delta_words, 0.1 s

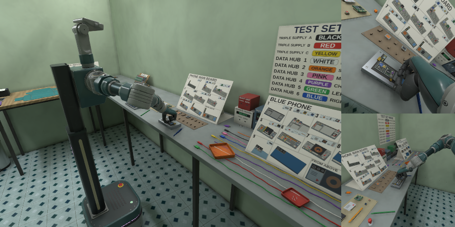R -34 545 1126, 2 100 6, 79 -5 61, 0, tips 18 38 103, 19 57 105, 7 44 69, -9 40 61, -20 39 55. Base. Camera 565, -2 39 92, 100 5 0

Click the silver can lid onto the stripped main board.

R down 4 ccw 1 open 1t499498502i499502502m500500499r499501499l499500499 B500500500
